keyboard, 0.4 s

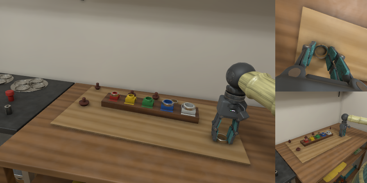R 345 427 594, 0 100 0, -97 0 22, 43. Base. Camera 461, 3 42 91, 100 -7 0

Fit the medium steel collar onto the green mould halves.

> a26 r56 w19 x6
